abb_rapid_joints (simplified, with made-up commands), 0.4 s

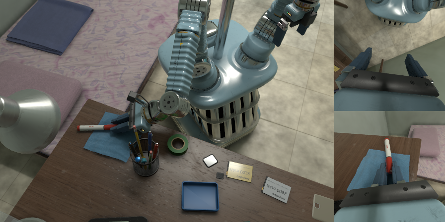R joints 110 -13 67 108 -67 66 -73, 249 -640 20, -40 -74 -53, -88 48 0, 19. L joints -67 19 -14 66 -8 111 50, 312 -26 176, 0 0 -100, 0 100 0, 94. Torso joints 233. Camera 754 -735 878, -47 26 -84, 50 87 0
T_ROB_R: MoveAbsJ [110.3,-13.2,66.9,107.6,-67.4,66.1,-73.1], v10, fine, tool0;
T_ROB_R: g_MoveTo 19.5;
T_ROB_L: MoveAbsJ [-66.5,19.0,-14.5,66.0,-8.0,111.3,50.2], v10, fine, tool0;
T_ROB_L: g_MoveTo 94.0;
Set_torso [233.4];

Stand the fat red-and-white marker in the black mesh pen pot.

T_ROB_R: MoveAbsJ [108.8,-14.4,65.3,106.5,-65.7,66.5,-75.3], v20, fine, tool0;
T_ROB_R: g_MoveTo 17.6;
